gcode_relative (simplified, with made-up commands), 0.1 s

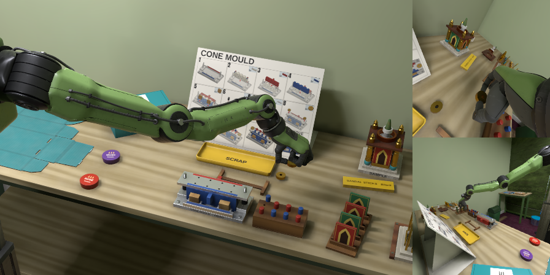R 513 -667 112, 0 -1 -100, 15 -99 1, 14, tips 18 25 107, 19 62 108, 6 45 63, -10 42 56. Base. Camera -879 -886 1180, 77 27 -57, 33 -94 1

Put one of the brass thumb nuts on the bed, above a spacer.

G91 G1 X-0.1 Y-0.3 Z3.2 A0.0 B0.0 C0.0 S0.0
